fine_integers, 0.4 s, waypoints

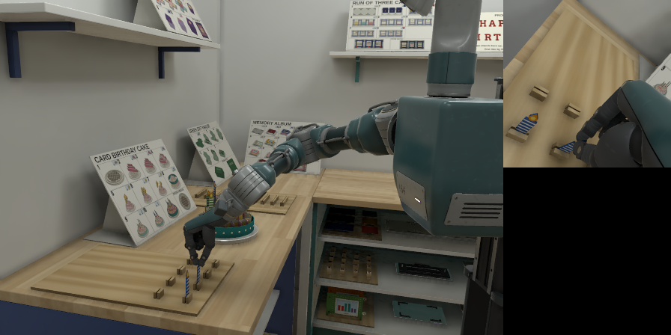R 504 -209 81, 6 -2 -100, 93 -36 6, 0, tips 15 38 124, 17 52 126, 6 44 73, -10 40 65, -21 39 59. Base. Camera 395 751 504, -1 -98 -20, -100 1 2
50440,-20852,8073,25465,17544,598,0,1519,3849,12434,1668,5183,12572,619,4393,7320,-996,4044,6512,-2115,3893,5857,0,0,0

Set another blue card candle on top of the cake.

50196,-22276,11225,25256,17885,592,0,1504,4434,12262,1751,4600,12378,620,4395,6907,-1030,4044,6235,-2102,3981,5560,-7,-15,2
